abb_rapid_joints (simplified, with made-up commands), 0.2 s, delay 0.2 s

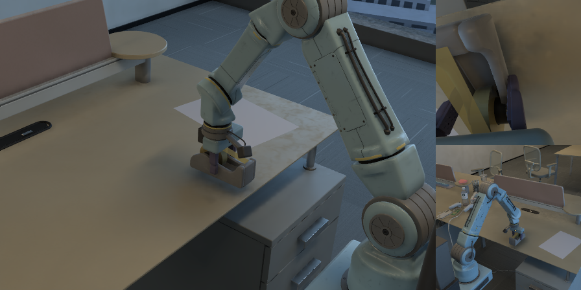R joints 5 33 -3 113 -8 41 -21, 518 -59 52, -1 0 -100, -1 100 0, 58. Torso joints 407. Base. Camera -196 947 827, 50 -71 -50, -80 -60 6
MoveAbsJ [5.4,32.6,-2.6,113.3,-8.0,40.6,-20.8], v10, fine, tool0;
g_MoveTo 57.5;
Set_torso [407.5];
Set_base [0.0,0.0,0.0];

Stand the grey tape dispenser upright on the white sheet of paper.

MoveAbsJ [5.0,28.4,-3.1,111.5,-10.6,47.6,-22.3], v100, fine, tool0;
g_MoveTo 48.0;
Set_base [0.0,-0.1,0.0];
